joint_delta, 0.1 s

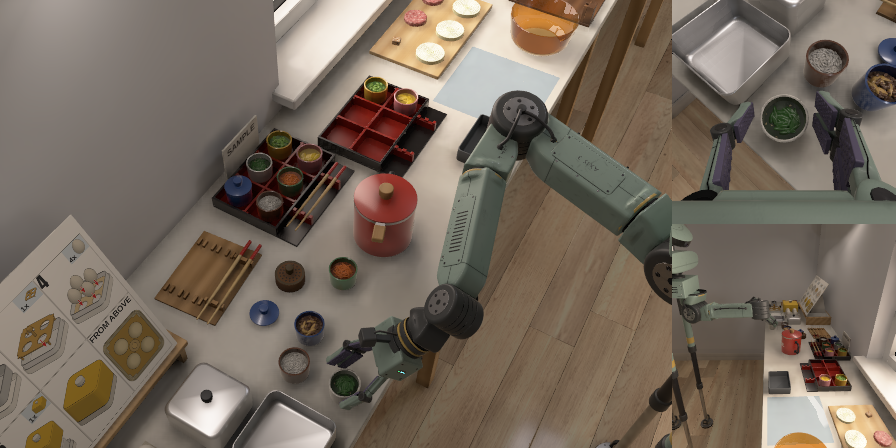R joints 19 98 -98 126 -131 64 79, 631 376 53, 50 45 -73, 67 -74 0, 69. Torso joints 601. Base. Camera 335 884 1247, 32 -52 -79, -84 -54 1

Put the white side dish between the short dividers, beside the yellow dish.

R498502500500501503499477 B500500500
